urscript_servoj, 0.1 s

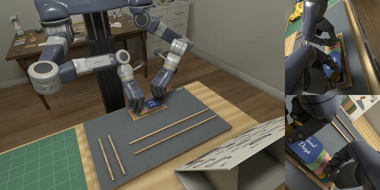R joints 14 77 -103 110 37 -89 91, 410 4 45, 0 -10 -99, 99 14 -1, 0, tips 14 41 124, 23 48 124, 6 49 125, -10 43 58, -21 41 52. L joints 62 54 -83 110 77 -75 -33, 400 123 65, 1 0 -100, -27 96 0, 1, tips 4 -34 125, 26 -56 126, 7 -45 69, -10 -41 62, -21 -41 55. Torso joints 530. Base. Camera 955 -198 571, -73 31 -61, 44 90 -6
servoj([0.2434, 1.3432, -1.7952, 1.9129, 0.6422, -1.5487, 1.5892]) # right
rq_move(255) # right
set_thumb([0.014, 0.041, 0.124]) # right
set_index([0.023, 0.048, 0.124]) # right
set_middle([0.006, 0.049, 0.125]) # right
set_ring([-0.010, 0.043, 0.058]) # right
set_little([-0.021, 0.041, 0.052]) # right
servoj([1.0792, 0.9504, -1.4439, 1.9184, 1.3513, -1.3175, -0.5788]) # left
rq_move(252) # left
set_thumb([0.004, -0.034, 0.125]) # left
set_index([0.026, -0.056, 0.126]) # left
set_middle([0.007, -0.045, 0.069]) # left
set_ring([-0.010, -0.041, 0.062]) # left
set_little([-0.021, -0.041, 0.055]) # left
set_torso([0.530])
set_base([0.000, 0.000, 0.0000])

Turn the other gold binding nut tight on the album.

servoj([0.2431, 1.3361, -1.8085, 1.9070, 0.6391, -1.5434, 1.5891]) # right
set_thumb([0.016, 0.047, 0.122]) # right
set_middle([0.006, 0.047, 0.124]) # right
set_ring([-0.010, 0.043, 0.057]) # right
servoj([1.0762, 0.9506, -1.4431, 1.9142, 1.3520, -1.3159, -0.5808]) # left
rq_move(247) # left
set_thumb([-0.001, -0.033, 0.124]) # left
set_index([0.030, -0.059, 0.125]) # left
